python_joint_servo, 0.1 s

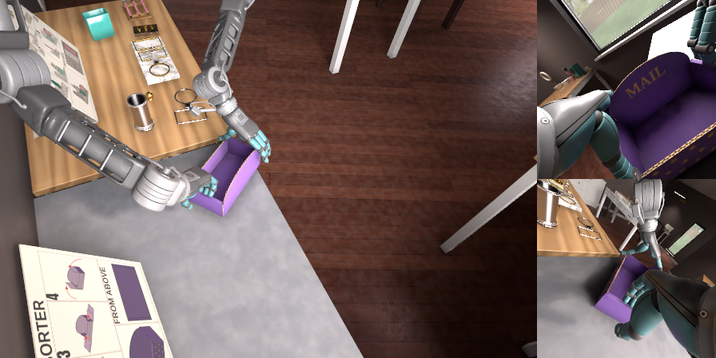R joints 29 15 -45 62 -108 76 81, 451 -71 844, 1 4 -100, -46 89 3, 41, tips 15 19 124, 21 74 126, 4 75 125, -12 74 122. L joints -13 15 -40 98 -40 -67 82, 358 126 819, 8 3 -100, -89 -46 -8, 96, tips 15 36 106, 20 -128 108, 4 -110 123, -13 -115 117. Torso joints 545. Base. Camera 924 -209 1607, -46 36 -81, 53 84 7
right.servo_j([0.501, 0.270, -0.791, 1.075, -1.890, 1.334, 1.417])
right.gripper.move(0.041)
right.move_thumb(0.015, 0.019, 0.124)
right.move_index(0.021, 0.074, 0.126)
right.move_middle(0.004, 0.075, 0.125)
right.move_ring(-0.012, 0.074, 0.122)
left.servo_j([-0.229, 0.262, -0.705, 1.717, -0.690, -1.175, 1.438])
left.gripper.move(0.096)
left.move_thumb(0.015, 0.036, 0.106)
left.move_index(0.020, -0.128, 0.108)
left.move_middle(0.004, -0.110, 0.123)
left.move_ring(-0.013, -0.115, 0.117)
torso.move(0.545)
base.move(0.000, 0.000, 0.000)

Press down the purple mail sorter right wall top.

right.servo_j([0.497, 0.264, -0.806, 1.058, -1.914, 1.320, 1.424])
right.gripper.move(0.074)
right.move_thumb(0.015, 0.004, 0.124)
right.move_index(0.021, 0.089, 0.126)
right.move_middle(0.003, 0.100, 0.127)
right.move_ring(-0.012, 0.089, 0.122)
left.servo_j([-0.230, 0.264, -0.707, 1.707, -0.708, -1.171, 1.451])
left.move_index(0.021, -0.127, 0.109)
left.move_ring(-0.013, -0.116, 0.117)
torso.move(0.544)
